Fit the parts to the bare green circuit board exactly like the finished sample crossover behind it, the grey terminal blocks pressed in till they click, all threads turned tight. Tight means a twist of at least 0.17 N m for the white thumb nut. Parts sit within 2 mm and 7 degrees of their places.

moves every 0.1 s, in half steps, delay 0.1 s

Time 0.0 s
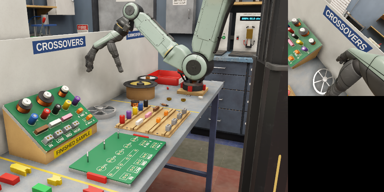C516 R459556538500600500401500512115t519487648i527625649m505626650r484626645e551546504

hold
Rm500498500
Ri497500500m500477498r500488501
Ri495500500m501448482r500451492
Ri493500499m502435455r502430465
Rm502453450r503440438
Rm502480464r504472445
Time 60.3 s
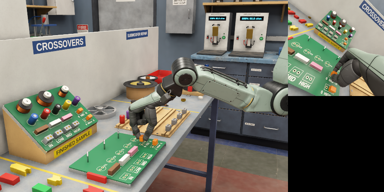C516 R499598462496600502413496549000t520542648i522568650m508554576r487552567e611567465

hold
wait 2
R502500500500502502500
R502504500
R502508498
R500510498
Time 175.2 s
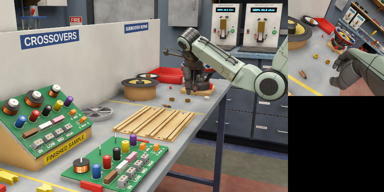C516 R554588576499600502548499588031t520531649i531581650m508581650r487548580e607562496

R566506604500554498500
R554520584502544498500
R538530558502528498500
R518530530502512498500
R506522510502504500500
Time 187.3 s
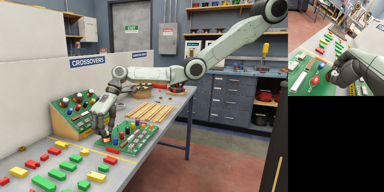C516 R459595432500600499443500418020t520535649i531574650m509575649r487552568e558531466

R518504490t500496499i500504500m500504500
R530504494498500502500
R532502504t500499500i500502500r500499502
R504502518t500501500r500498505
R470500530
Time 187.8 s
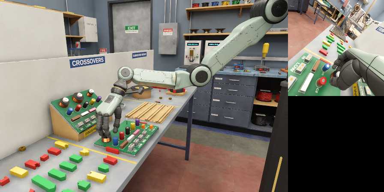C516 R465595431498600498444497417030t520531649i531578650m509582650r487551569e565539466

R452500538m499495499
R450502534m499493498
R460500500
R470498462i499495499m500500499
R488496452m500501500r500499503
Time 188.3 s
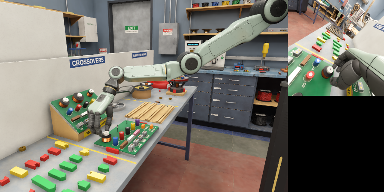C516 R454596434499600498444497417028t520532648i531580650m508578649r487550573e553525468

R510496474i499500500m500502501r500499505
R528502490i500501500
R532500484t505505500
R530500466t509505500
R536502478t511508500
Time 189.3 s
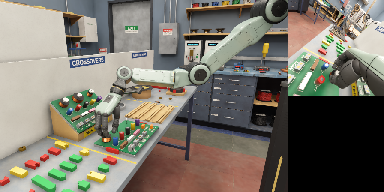C516 R462595432498600498444497417027t523536648i531580650m509584651r487549578e563537466

R456500520m499495498
R464500486m500498499
R476498456i499497500m500499500
R496498458m500500501
R518498480
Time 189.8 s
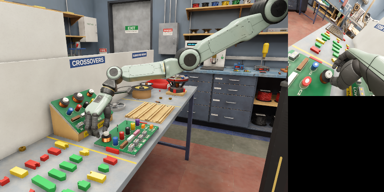C516 R453595431499600498443498418030t519531649i531580650m508579649r487548579e551520466

R532500488m500501500
R532502476t506504500
R532502468t510506500i500501500
R542502490t512511500
R548502520t510515499
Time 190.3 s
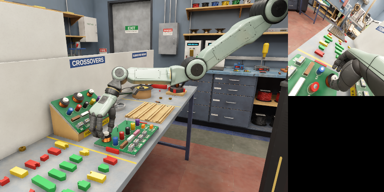C516 R460595427498600498444498418036t518525649i531579650m508580650r487548579e558531464

R520502540t503507499
R480500542t498500500
R456498540t496497500m500499500
R452500536m499495499
R458500508
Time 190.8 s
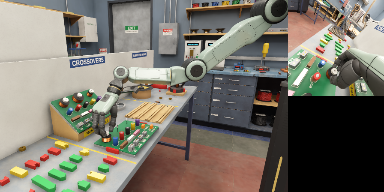C516 R459595435499600498444497417029t520534649i532584651m508581650r487548579e559533467

R468500470i499495499
R484498452
R508498466i500499500
R526500486
R528502494
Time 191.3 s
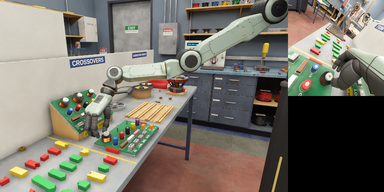C516 R454595430498600499443498418031t514530648i531579650m508579650r487548579e552522465

Rt508503500
R510500492t510505500
Rt511507500
R504502492t511509500
Rt510511499
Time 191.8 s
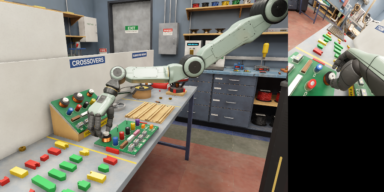C516 R457595430498600498444498417035t516525649i531579650m508579650r487548579e556528465

R504502496t509514498
R502502494t508515498
R506502482t506516497
R512502466t505517497
R526502478t504519496
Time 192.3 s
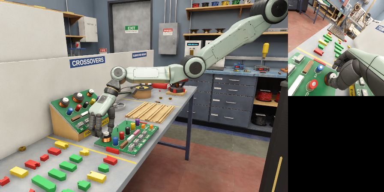C516 R458595428499600498443498418035t524526650i531579650m508579650r487548579e557529464

R540500512t499518496
R536500540t496502499
R500498544t494492502
R466498540t495489502
R450502538
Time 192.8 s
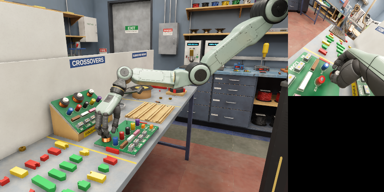C516 R463595432498600498444497417025t522538648i531579650m508585651r487548579e563537466

R454502524m500494498
R464500490m500499499
R476498456
R496498454
R518498476
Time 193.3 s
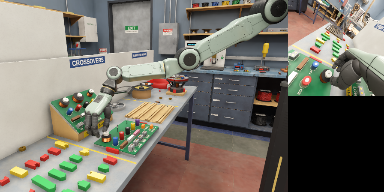C516 R453595431499600498443498418029t519532648i531579650m508579649r487548579e551520466

R532502488t502503500
R532502480t506504501
R532502466t510505501
R542502486t513509500
R550504516t513515499
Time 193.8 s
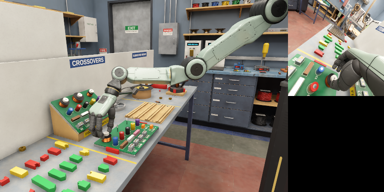C516 R460595427498600498444498418037t516523650i531579650m508579649r487548579e558531464

R524502538t504508499
R484500544t498500500
R458500542t496497500
R450500538t496497500
R458500510m500496500
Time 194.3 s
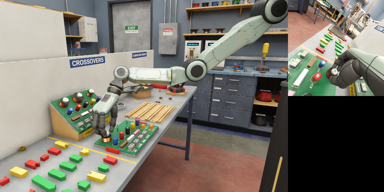C516 R459595434499600498444497417029t521534649i532583651m508581650r487548579e560533467

R468500474m500499500
R482498454
R504496466m500501500
R524500484
R532502486t504503499
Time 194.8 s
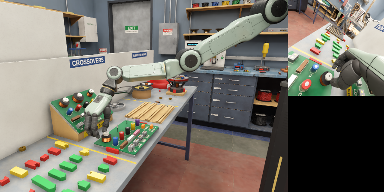C516 R454595430498600498443498418031t514530649i531579650m508579650r487548579e551521465

R532502472t508503500
R538502472t512505500
R546502498t514512499
R544504526t510514498
R508502542t501504500
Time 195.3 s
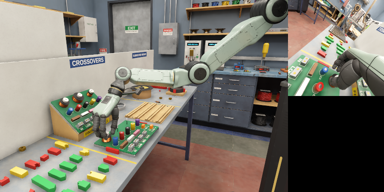C516 R464595428498600499444498417028t523533648i531579650m508580650r487548579e562536464

R470500544t496499501
R452498540t495497501
R454500530m500495499
R462500498
R472498460i499496499
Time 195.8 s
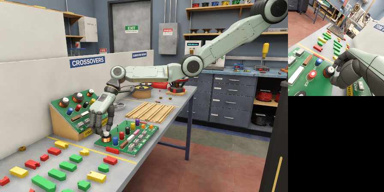C516 R457595436499600498444498417029t520533649i531583651m508580650r487548579e556528468

R490498454
R512498474
R530502488i500501500
R534502482t505504499
R532502468t510504500m500501500
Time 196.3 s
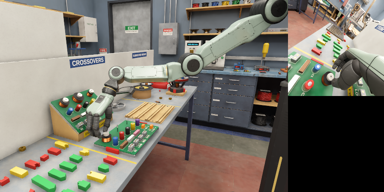C516 R456595430498600498443497418031t511529649i530579650m509579650r487548579e554526465

R540502480t513507500
R550502510t514513499
R530504536t507511498
R490502544t499501500
R472500534t496498500
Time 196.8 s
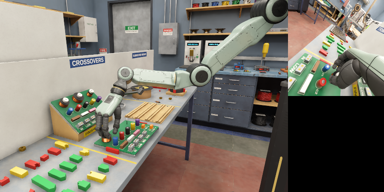C516 R464595431498600498444497417026t524536648i531580650m509581650r487548579e564539465

R482500518m499496499
R496502508t498498500m499495498
Ri500499500m499495498
hold
Ri500498500m500495499
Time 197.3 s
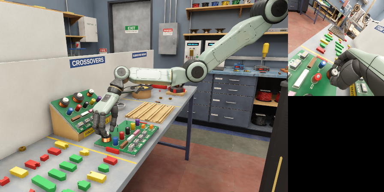C516 R461595434498600498444497417030t520533648i531581650m508582650r487548579e560534467

R490502510m500494499
R472500524
R464500514i499496499m500496499
R466500480m500502500
R476500454
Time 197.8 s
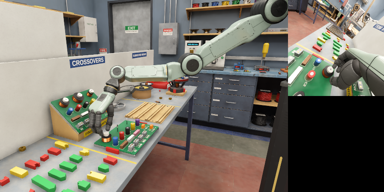C516 R455595435499600498443497418026t520533648i531579650m508576649r487548579e555527468

R500498462i500501500m500503501
R522500482
R534502490
R534502478t507503500
R534504470t511504501
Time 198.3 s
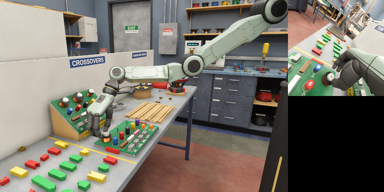C516 R456595429498600498443497418031t510529648i531580650m508579650r487548579e555527465

R546506492t515507501
R554510520t516511500
R520508538
R476500542t498500500
R454500542t495498500
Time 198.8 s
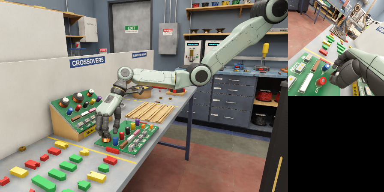C516 R464595431498600498444497417027t525536649i531580650m508582651r487548579e564538466

R452500538t495497500
R458498504i499498500m500498499
R468498466i499495500
R486498454
R510498470
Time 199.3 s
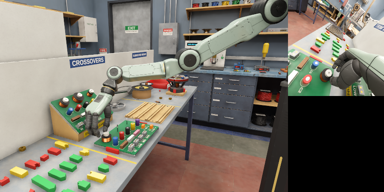C516 R453595431499600498444498417028t520533649i531580650m508579650r487548579e551521466

R528502488i500500499
R534502484t504503500
R532502470t509503501i500501500
R540506478t513503501
R554512508t515504500
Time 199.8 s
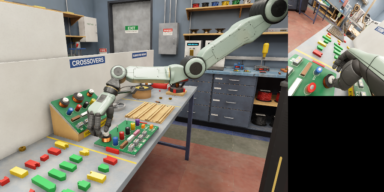C516 R458593427497600499444497417031t510530648i531580650m508579649r487548579e557529464

R544514534t515504500
R500508544t504501500
R464500542t497499500
R450500540t495498501
R456500524t496499500
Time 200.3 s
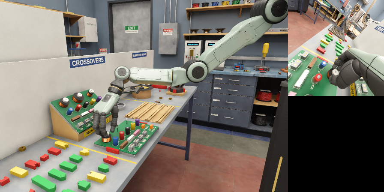C516 R460595434498600498444497417029t522534648i531582651m508581650r487548579e561534467

R464498490t498499500i499496499
R474498456
R496498456
R518498478
R532502492t502503500
